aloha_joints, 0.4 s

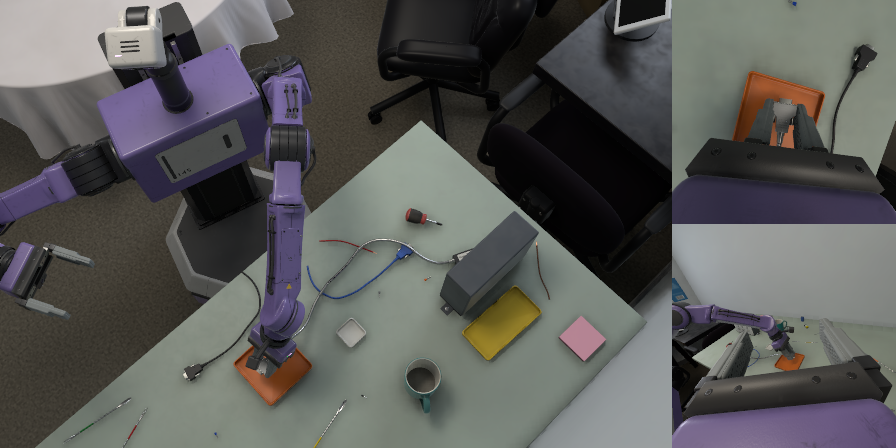R joints 144 110 83 125 116 64 -39, 397 -324 413, 70 71 -7, 71 -70 2, 94. L joints 126 -16 23 64 26 -49 141, 610 -87 63, 17 -41 -89, -93 -38 0, 30. Torso joints 629. Base. Camera 972 -7 1632, -35 13 -93, 45 89 -5
[2.201, -0.284, 0.394, 1.114, 0.452, -0.856, 2.465, 0.32, 2.509, 1.928, 1.455, 2.183, 2.024, 1.112, -0.678, 1.00, 0.629, 0.000, 0.000, 0.000]

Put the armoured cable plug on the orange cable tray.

[2.161, -0.288, 0.383, 1.110, 0.445, -0.820, 2.439, 0.00, 2.509, 1.928, 1.454, 2.183, 2.024, 1.112, -0.678, 1.00, 0.629, 0.000, 0.000, 0.000]
